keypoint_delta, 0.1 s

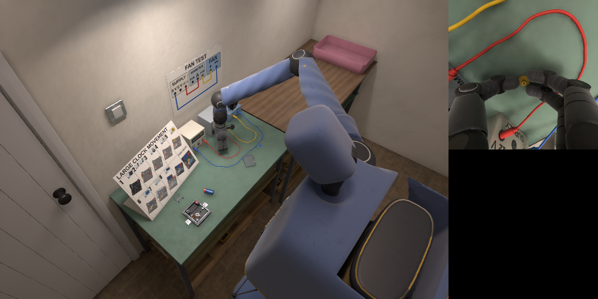R -28 1231 1090, 0 100 1, 22 1 -97, 11, tips 0 -18 158, 15 15 160, -15 16 159. Base. Camera 1233, 0 76 65, 100 1 0

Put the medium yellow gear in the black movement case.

R500495501501500495499500504t500502499i500498499m500498500
